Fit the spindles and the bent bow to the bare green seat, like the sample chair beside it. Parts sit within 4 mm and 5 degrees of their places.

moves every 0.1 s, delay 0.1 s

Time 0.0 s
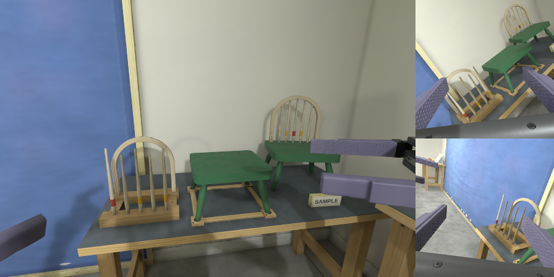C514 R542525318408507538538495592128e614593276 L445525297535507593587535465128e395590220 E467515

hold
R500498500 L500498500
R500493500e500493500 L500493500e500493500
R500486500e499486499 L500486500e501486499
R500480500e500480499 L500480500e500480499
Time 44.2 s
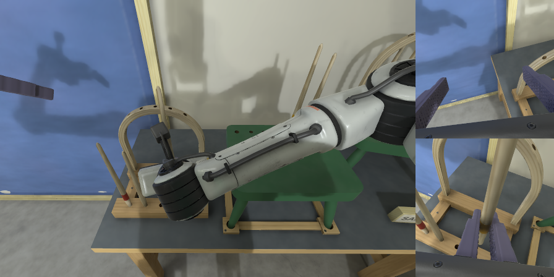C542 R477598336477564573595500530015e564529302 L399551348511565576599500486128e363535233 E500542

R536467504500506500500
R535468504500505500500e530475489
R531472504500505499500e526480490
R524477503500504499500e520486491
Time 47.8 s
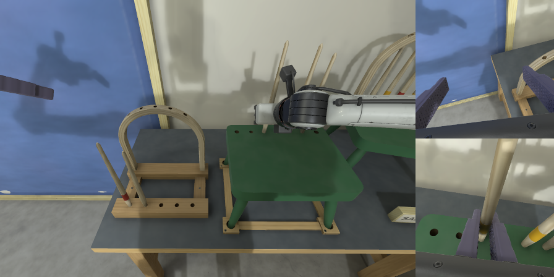C542 R547590375501563578600500499015e609528285 L399551348511565576599500486128e363535233 E500542

hold
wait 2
R500501499500500500510
R500501499500500500509
hold
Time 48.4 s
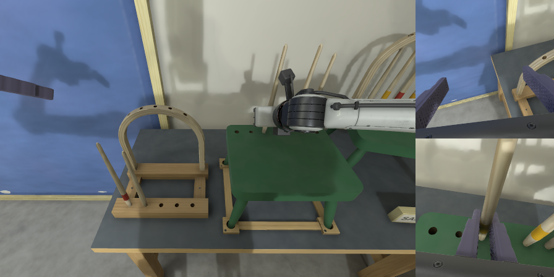C542 R547591375501563578600500499015e609529286 L399551348511565576599500486128e363535233 E500542

hold
R500498499
R500493492
R500487483
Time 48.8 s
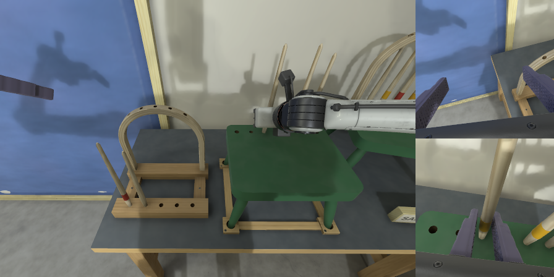C542 R547591375501563578600500499024e609529286 L399551348511565576599500486128e363535233 E500542

R500482473
R498479467500500500512e511486488
R489481465500498500500
R478486466500496500500
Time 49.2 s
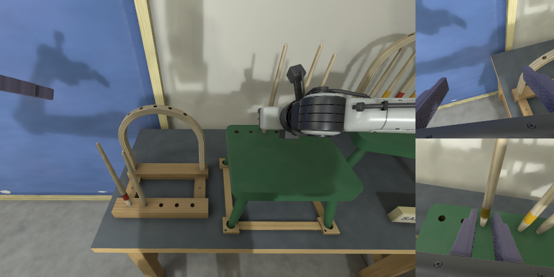C542 R546585366500563578600500500024e613525281 L399551348511565576599500486128e363535233 E500542

R466494469500493500500
R456500473500491500500
R452504475499491500500
R452504475499491500500
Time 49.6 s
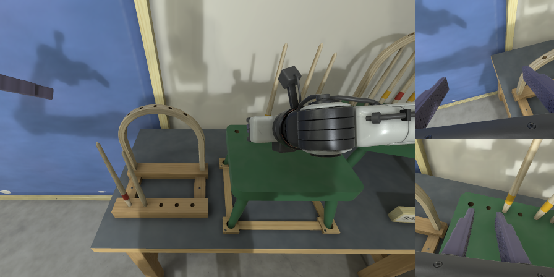C542 R532580350492562578600500510036e609522284 L399551348511565576599500486128e363535233 E500542

R452505474500491500500
R452505474500491500500e467498519
R452504475500490500500e465498517
R453505475500490500500e465500515
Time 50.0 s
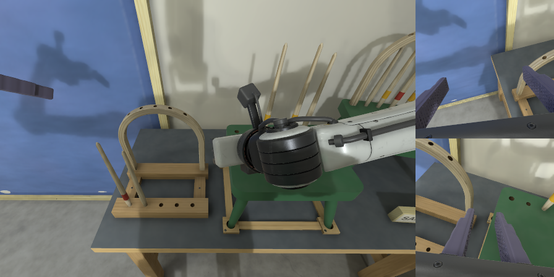C542 R511582339482563576597500523036e595522293 L399551348511565576599500486128e363535233 E500542

R453509476500490500500
R453514478500490500500
R455520481500490501500
R457526483500491501500
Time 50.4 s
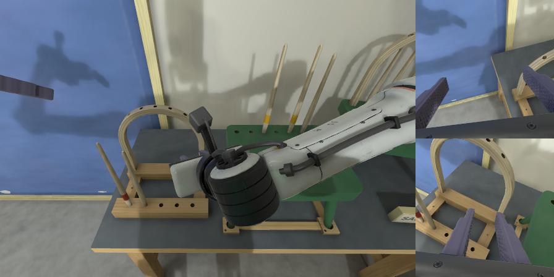C542 R492585329473563573593499536036e579524299 L399551348511565576599500486128e363535233 E500542

R460531487500492500500
R463536491500493500500
R468540494500494500500
R472543497499495500500
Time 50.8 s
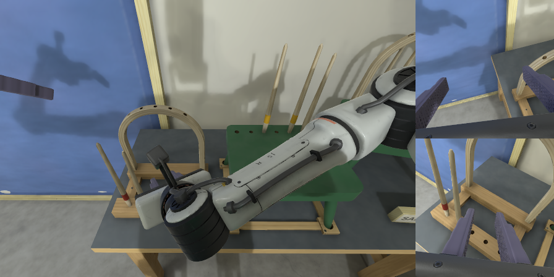C542 R472600322463563568588499548036e563533302 L399551348511565576599500486128e363535233 E500542

R474544499499495501500
R477543500500495501500
R482535500500496500500
R488525500500497500500
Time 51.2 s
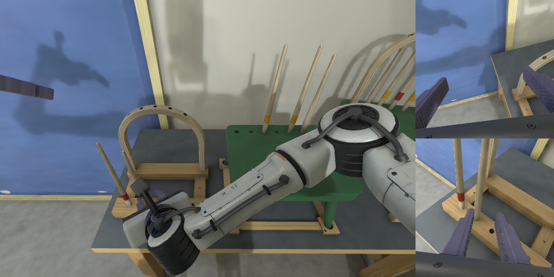C542 R460619322458563565584500554036e553546301 L399551348511565576599500486128e363535233 E500542

R494513500500498500500
hold
hold
hold
R500500501
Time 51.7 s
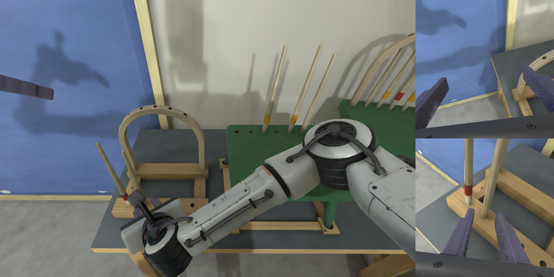C542 R456626321456563564582500557036e550551300 L399551348511565576599500486128e363535233 E500542

R499501502
R495505509
R490510516
R486513520
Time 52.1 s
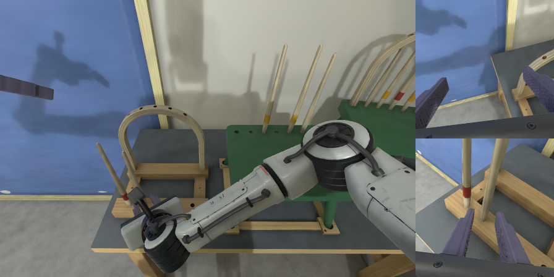C542 R454627324456563564582500557036e550551300 L399551348511565576599500486128e363535233 E500542

R485513522
R488511519
R491508514
R495504508
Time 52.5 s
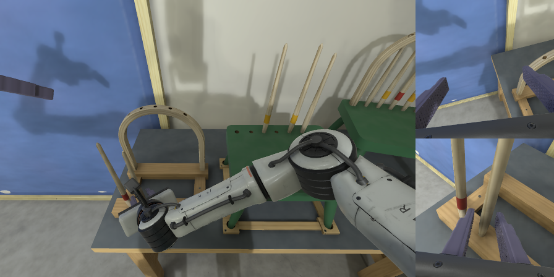C542 R449633333456563564582500557036e545555298 L399551348511565576599500486128e363535233 E500542

hold
hold
R500500500500500500464
R500500500
hold
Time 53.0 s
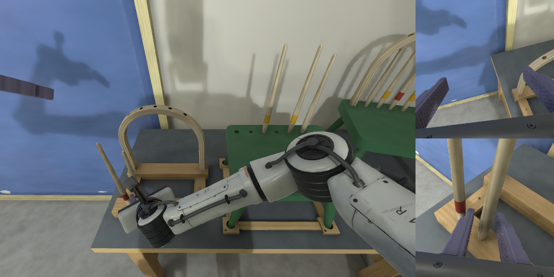C542 R448633334456563564582500557036e544555298 L399551348511565576599500486128e363535233 E500542

hold
hold
hold
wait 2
R500488500
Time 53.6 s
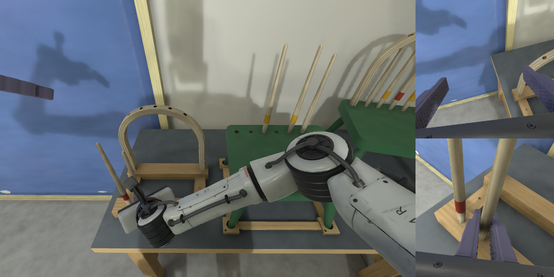C542 R448633334456563564582500557015e544555298 L399551348511565576599500486128e363535233 E500542

R500474500
R500466500
R502462500
R511458501500502500500
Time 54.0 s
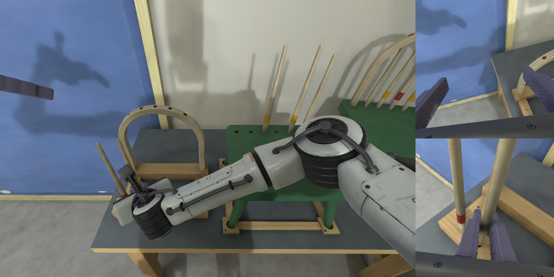C542 R448622334456563564582500557015e545549300 L399551348511565576599500486128e363535233 E500542

R523457502500505500500e518468505 Le500500501
R535461503500508500500e523470504 Le500500501
R542466504500510500500
R545469505500511500500
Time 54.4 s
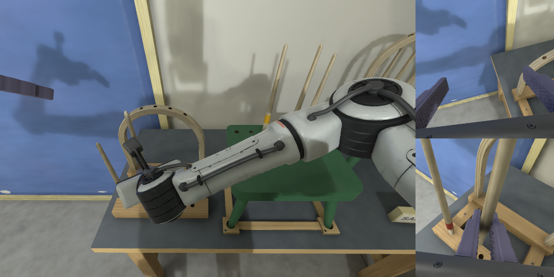C542 R458606335460563567586500551015e553536302 L399551348511565576599500486128e363535233 E500542

R546469505500511500500
R546469505500511500500
R547469505500512499500
R547468505500512499500
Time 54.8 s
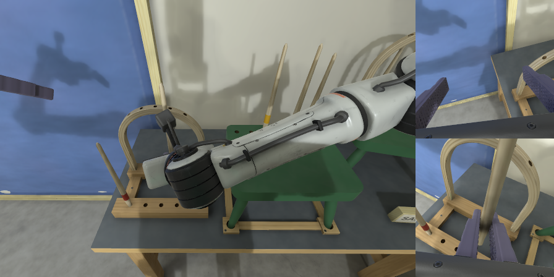C542 R477591337471563572593501537015e568526301 L399551348511565576599500486128e363535233 E500542

R546469504500511500500
R540474504500509500500
R532479503500508500500
R518488502
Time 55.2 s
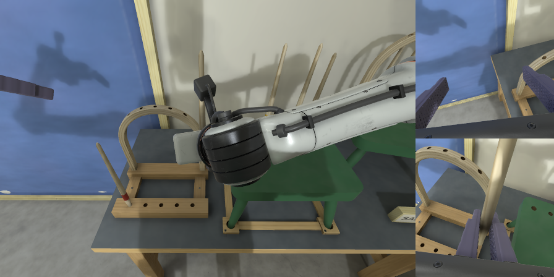C542 R498577339483563576598500521015e581518297 L399551348511565576599500486128e363535233 E500542

R506496501
hold
hold
R513501508500503500500
R527502516500505500500
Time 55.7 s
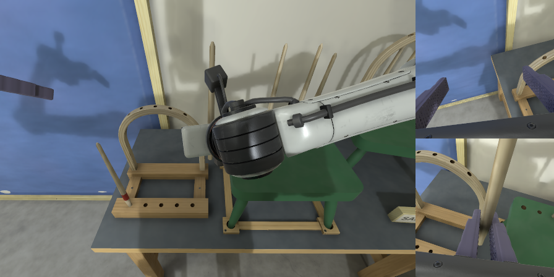C542 R502575339485563577598500518015e584516296 L399551348511565576599500486128e363535233 E500542

R538502522500505500500
R543502525500506500500e531501486
R545502527500508500500
R544502528500508500500
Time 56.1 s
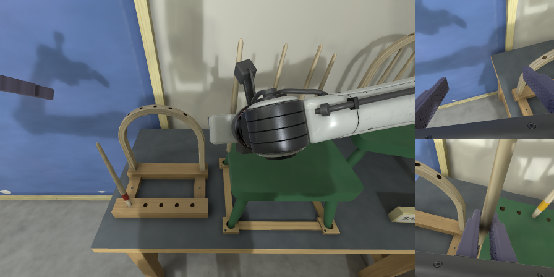C542 R514576346491563577599500512015e596517291 L399551348511565576599500486128e363535233 E500542

R537504531500506499500
R528505534500505499500
R518507536500503500500
R511508535
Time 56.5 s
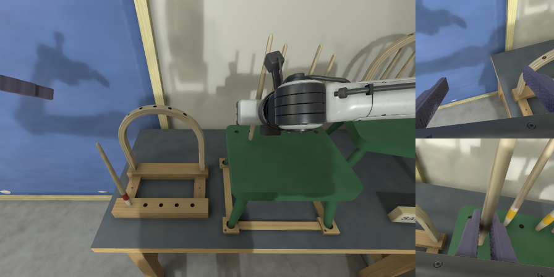C542 R532577360499563578600500501015e604520287 L399551348511565576599500486128e363535233 E500542

R505506530
R500504522
R498502512
hold
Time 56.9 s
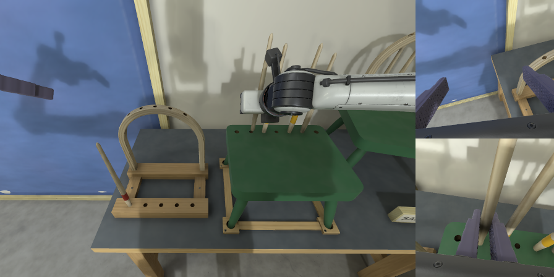C542 R536580375500563577600500500015e602523289 L399551348511565576599500486128e363535233 E500542

hold
hold
R501503499502500500504
R501506498504500500500
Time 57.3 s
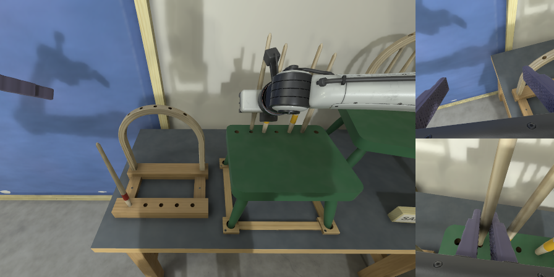C542 R536580376500563578600500500015e602523290 L399551348511565576599500486128e363535233 E500542

R501508498
R500509499
R500512500
R500515500
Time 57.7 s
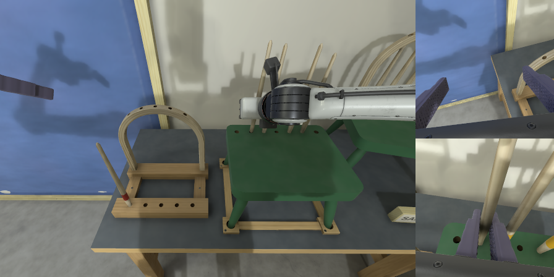C542 R536584375500560580600500500015e602525290 L399551348511565576599500486128e363535233 E500542

R500516500
R500514500500500500500e498505502
R500512499e497502502
hold
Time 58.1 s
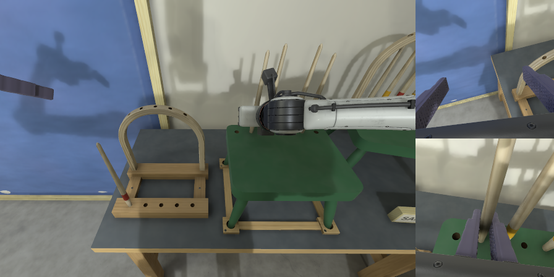C542 R536588376500559580600500500015e602528290 L399551348511565576599500486128e363535233 E500542

hold
hold
R500504499498500500500
R500504499496500500500
